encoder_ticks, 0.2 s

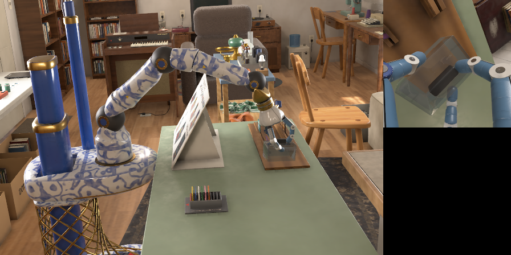R joints 28 41 11 71 -2 47 46, 677 -215 77, 37 -4 -93, 37 -91 19, 53, tips 0 -42 146, 19 11 141, -30 28 146. Torso joints 402. Base. Camera 221 -1841 721, 8 94 -32, 99 -10 -6
2366,2516,2176,2852,2021,2587,2573,53,0,-42,146,19,11,141,-30,28,146,402,0,0,2048

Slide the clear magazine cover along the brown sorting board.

2370,2520,2175,2856,2022,2577,2570,53,0,-36,145,34,20,147,-31,11,145,402,0,0,2048
